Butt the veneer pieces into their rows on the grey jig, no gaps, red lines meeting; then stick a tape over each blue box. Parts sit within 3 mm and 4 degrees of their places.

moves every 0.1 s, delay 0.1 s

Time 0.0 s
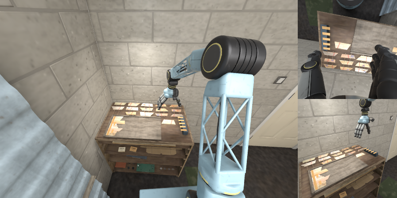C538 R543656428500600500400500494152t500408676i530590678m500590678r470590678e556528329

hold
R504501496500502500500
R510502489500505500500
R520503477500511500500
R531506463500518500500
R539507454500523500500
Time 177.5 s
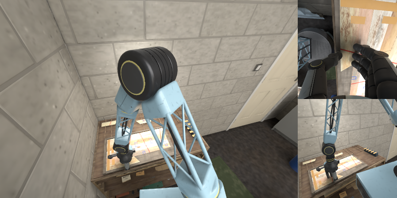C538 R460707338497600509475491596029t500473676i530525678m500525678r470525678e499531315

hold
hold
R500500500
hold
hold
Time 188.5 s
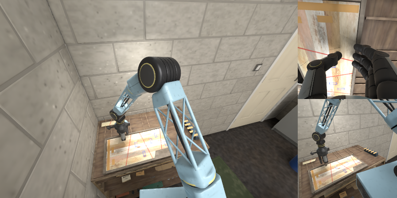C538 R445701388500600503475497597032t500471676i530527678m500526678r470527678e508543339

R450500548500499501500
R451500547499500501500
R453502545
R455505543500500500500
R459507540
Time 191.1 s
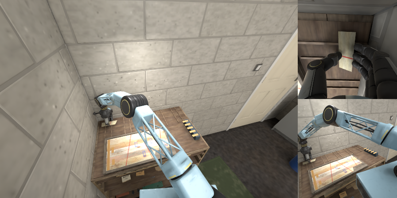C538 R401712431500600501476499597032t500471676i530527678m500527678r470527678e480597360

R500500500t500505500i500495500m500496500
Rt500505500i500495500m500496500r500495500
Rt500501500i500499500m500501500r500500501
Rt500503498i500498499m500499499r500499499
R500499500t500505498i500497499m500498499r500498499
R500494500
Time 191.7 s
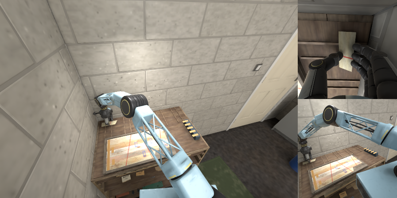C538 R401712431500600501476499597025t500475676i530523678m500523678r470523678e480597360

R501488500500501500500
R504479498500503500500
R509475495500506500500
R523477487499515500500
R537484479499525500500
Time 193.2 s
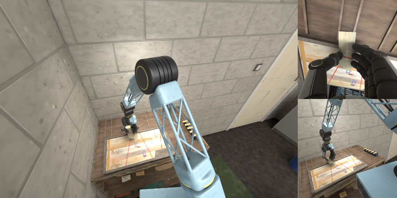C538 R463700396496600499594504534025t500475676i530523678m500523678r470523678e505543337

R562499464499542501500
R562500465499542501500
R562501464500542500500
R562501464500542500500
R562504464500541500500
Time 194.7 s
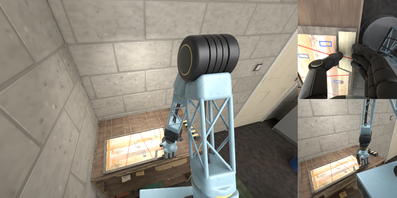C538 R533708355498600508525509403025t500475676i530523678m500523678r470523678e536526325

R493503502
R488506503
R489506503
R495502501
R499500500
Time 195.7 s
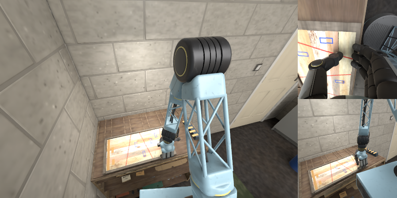C538 R529710356498600508525509404025t500475676i530523678m500523678r470523678e534527328

Rt500504499i500498499m500499500
Rt500502499i500500499m500500501r500500499
Rt500499500i500502500m500502501r500502500
Rt500498500i500502500m500502500r500502500
Rt500497500i500502500
hold
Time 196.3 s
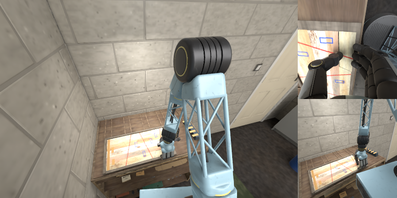C538 R529710356498600508525509404028t500474676i530525678m500525678r470524678e534527328

R499499501t500499500
R498499503
R498500504
R498500504
hold
hold
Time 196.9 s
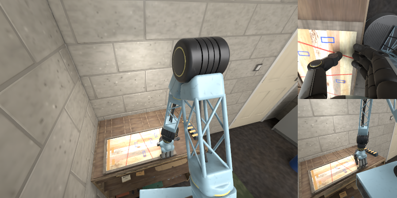C538 R528709357498600508525508404030t500473676i530525678m500526678r470526678e532527327

R500500499
R501500497i500499500
R502495494
R502487493
R501485494
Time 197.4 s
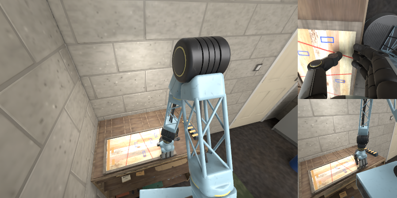C538 R528709356498600508525509404029t500473676i530525678m500525678r470525678e533527326

hold
hold
hold
hold
R501499499
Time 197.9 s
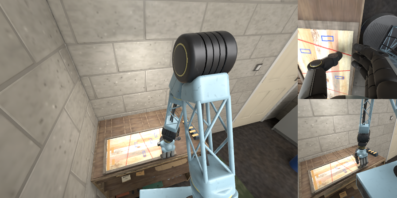C538 R529705355498600508525509404029t500473676i530525678m500525678r470525678e531524321

hold
hold
hold
hold
R500503502t500498500i500502500m500501500r500501500
R499506503
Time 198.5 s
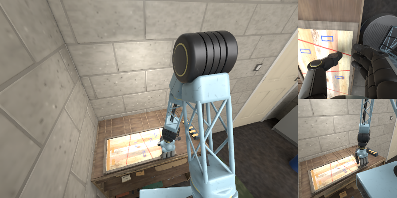C538 R529705354498600508525509404029t500473676i530525678m500525678r470525678e531524321

R499507505t500499500
R499507504500499499500r500501500
R500507502
R499507502500500500500
R499504504
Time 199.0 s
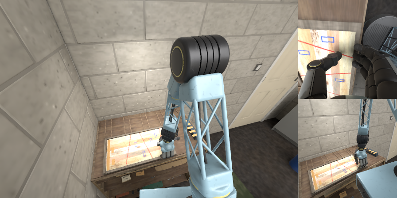C538 R529708356499600508526508404032t500471676i530527678m500526678r470527678e531526326

R498502505
R497500504
R498500503
Ri500499500
R500500501r500498499
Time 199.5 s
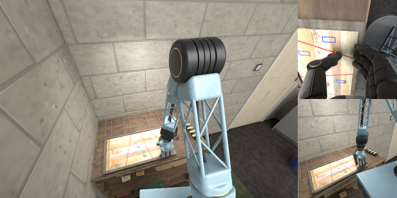C538 R528709358498600508526508404034t500471676i530529678m500529678r470529678e530528328

R501500499i500497499r500497499
R501498496m500497499
R502491494
R502484493i500499500m500499500r500499500
R501487495
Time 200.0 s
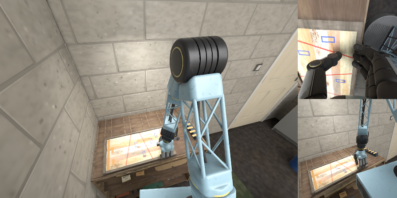C538 R528708356498600508525508404032t500471676i530526678m500526678r470526678e531526325

Ri500501500m500501500
Rr500501500
hold
R500500499
R500503501
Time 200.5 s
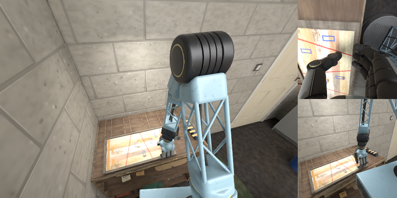C538 R528705355498600508525508404032t500471676i530527678m500527678r470527678e530524321

R501506502
R501507502
R501506502
R500506502
R499507501
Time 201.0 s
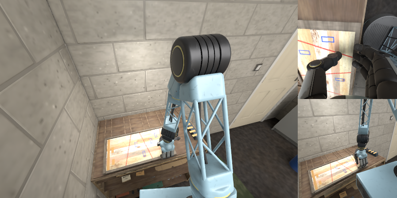C538 R529707356498600508525508404032t500471676i530527678m500527678r470527678e531526325

R499505503
R498502506
R498500505
R498500503
Ri500498500m500498500r500498500
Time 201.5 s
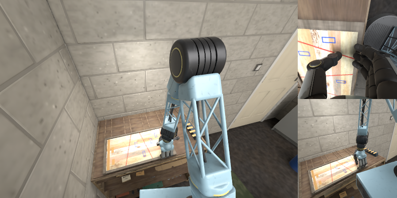C538 R528709358498600508525508404034t500471676i530528678m500528678r470528678e531528328

hold
R500499499i500497500m500497500r500497500
R501498496i500496500m500496500r500496500
R502491494
R502485493i500499500m500499500r500499500
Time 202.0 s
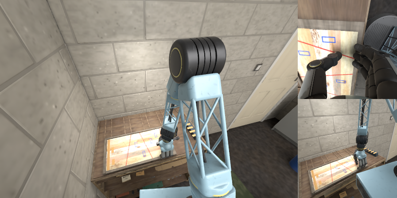C538 R528709357498600508525508404032t500471676i530527678m500527678r470527678e531527327

R501488495i500501500m500501500
R501495498r500501500
hold
hold
R500495499
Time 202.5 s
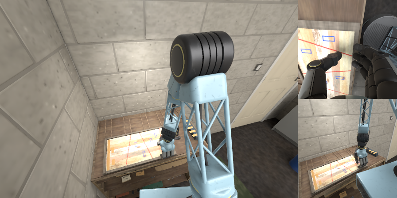C538 R528705355498600508525508404032t500471676i530527678m500527678r470526678e530524321

R501488501
R505479507
R512473515498500500500
R524471530496500499500
R533473541494500498500
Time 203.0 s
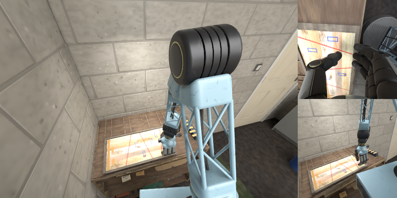C538 R531697358498600507526508404032t500471676i530527678m500527678r470527678e527520312

R531481538495500498500
R522490527497501498500
R511496513498500499500
hold
R501500501
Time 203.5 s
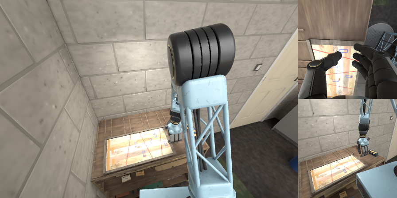C538 R543688373500600500525500403032t500471676i530527678m500527678r470527678e525521314

hold
Rt500499500i500501500r500501500
Rt500491504i500514503m500509503r500514503
Rt500470507i500545504m500530505r500541504
Rt500450504i500576491m500550503r500573493
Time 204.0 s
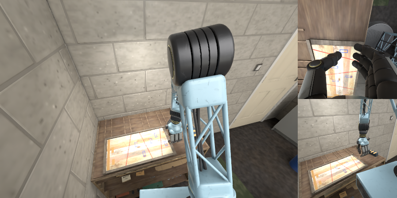C538 R543688373500600500526500403036t500469677i530530679m500529679r470530679e525521314

Rt500447497i500578477m500550497r500577479
Rt500464494m500535494r500555475
Rt500481494i500523485r500527483
Rt500489496i500510492r500512491
Rt500494497
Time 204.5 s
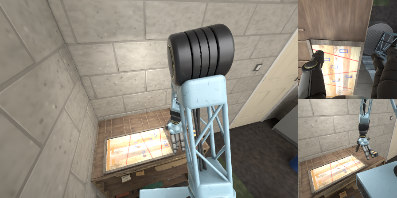C538 R543688373500600500526500403152t500413678i530620661m500588679r470620661e525521314

Rt500497499 B499500500
B491500500
B476500500
B460500500
B450500501
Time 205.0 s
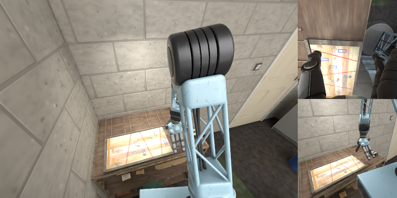C538 R543689373500600499526499403152t500407676i530625657m500590678r470624657e525521313

B448500501
B453500501
B464500500
B479500500
hold
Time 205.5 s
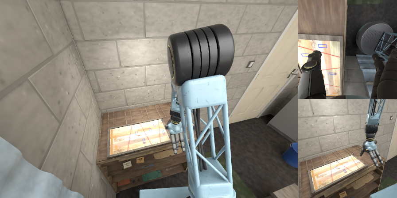C538 R543688374500600500526500403152t500407676i530625657m500590678r470624657e525521315

hold
hold
hold
hold
hold
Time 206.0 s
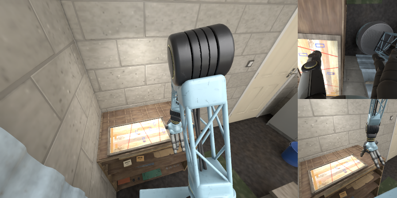C538 R543688373500600500526500403152t500407676i530625657m500590678r470624657e525521315

R502500503499498500500t500502500m500498500
R505501506498495499500t500506500m500495500
R510502512496490499500t500509500m500492500
R514503517495486498500t500510499m500491499
R516502521494484498500t500510499m500490499
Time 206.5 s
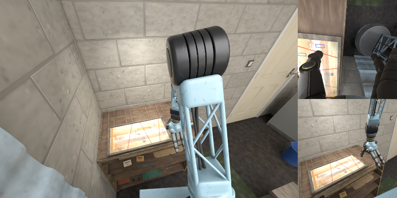C538 R545689376501600497533497406148t500413677i530625657m500584679r470624657e525523318

R516502521494483497500t500509499m500490499
R516503521495483496500t500507500m500490500
R516503521495483496500t500506500m500490500
R516503521495483496500t500506500m500489501
R516503521495483495500t500507499m500489500
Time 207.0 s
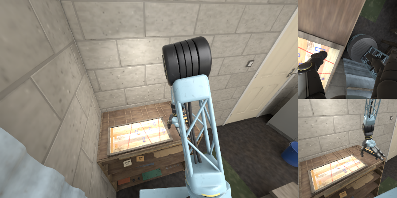C538 R554690387509599488560485421119t500426676i530625657m500568678r470624657e524530329

R516503520496483495500t500508500m500488500
R515502521496483495500t500508500m500488500
R516502520496483495500t500508500m500489500
R516503520497482494500t500509500m500489500
R516503520498482494500t500509500m500489500
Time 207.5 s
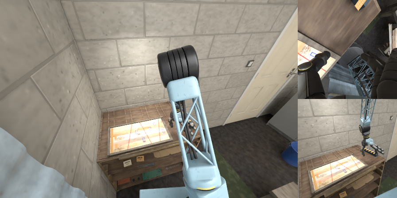C538 R563691398522596484579473445091t500436676i530625657m500551678r470624657e522537338

R515503520498483493500t500509500m500488500
R516502521498483493500t500509500m500489500
R515503520498483493500t500509500m500495500
R516502519499483493500t500510500m500496500
R516503519499483493500t500511500m500498500
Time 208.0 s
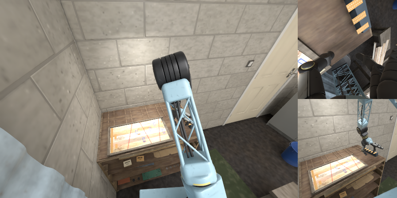C538 R572692409537592489589461474063t500449676i530625657m500535678r470624657e518543344

R516503520500482493500t500512500
R516503520500482493500t500502499i500499500m500496499e494508506
R516503518501483493500t500507499i500497503m500487497r500498502
R516503518501483493500t500502500i500500499m500501500r500500499
R516504518501483493500t500505500i500501499m500504501
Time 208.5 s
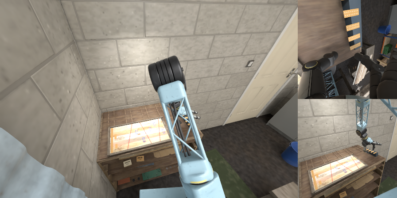C538 R581694419550587501587450503046t500460676i530624658m500529677r470624658e515548347

R515505517502484494500i500501499r500503497
R512504513502488495500t500502500i500503497r500503497
R507502508502493497500i500505496r500503497
R503501503501496498500r500503497
Ri500502498r500503497
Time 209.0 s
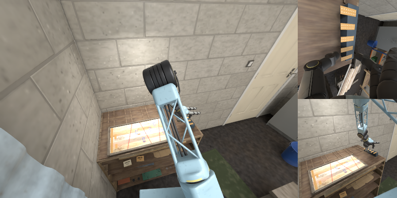C538 R587696427556582515579442523045t500464676i530622659m500533678r470620661e510553350

Rr500503497
hold
R500502500t500501500m500499500r500506494
R502510501501501501500t500505500m500495500r500507494
R504518502
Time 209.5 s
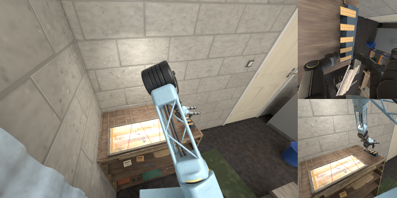C538 R588696427556581516578442524045t500464676i530625657m500533678r470618663e509554350

R507520502501501500500t500505500m500495500
R507515502t500504500m500495500
R505508502t500504500m500495500
R505503502t500504500m500495500
Rt500504500m500495500
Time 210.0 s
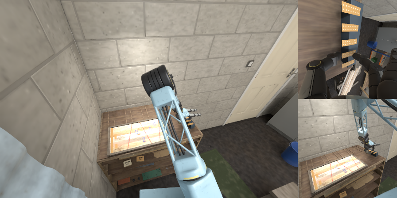C538 R590704428556581517578442522031t500471676i530625657m500525678r470625657e509560355

R501499500t500504500m500495500
R500498500t500504500m500495500
R500498500t500504500m500495500
R499498499t500504500m500495500
R499498499t500504500m500495500
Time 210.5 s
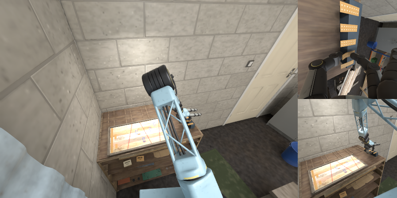C538 R591704429556581517578442522018t500476676i530625657m500518678r470625657e509560355

R499498499t500504500m500495500
R498499500t500504500m500495500
R498500500t500504500m500495500
R498500500t500504500m500495500
Rt500504500m500496500
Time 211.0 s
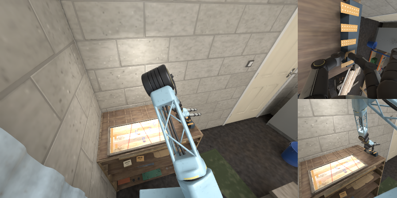C538 R590703429556581517578442522005t500482675i530625657m500511678r470625657e509559355

Rt500504500
Rt500504500
Rt500504500
R501495500499500501500t500504500
R503490500499500503500t500501499m500496498
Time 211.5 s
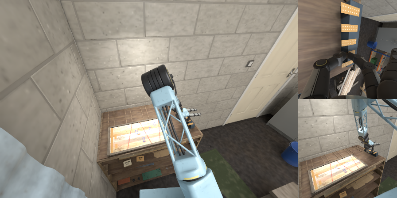C538 R590703429556581517578442522000t500486676i530625657m500508679r470625657e509559355

R507485501499500505500t500503498i500496503m500491496r500498502
R509483502498500507500t500506497i500493506m500487494r500494505
R509480503497500509500i500492506m500487494r500490508
R508480502497500510500t500507497i500492506m500488495
R505486501498500507500i500492506r500492506
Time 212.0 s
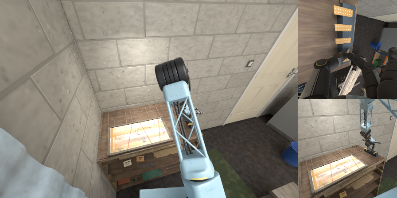C538 R593696429548587514583450524000t500487675i530618662m500506678r470619662e524549351

Ri500492505m500489495r500492505
Ri500492505r500492505
R500500500i500492505r500492505
Ri500492505r500492505
Ri500492505r500492505
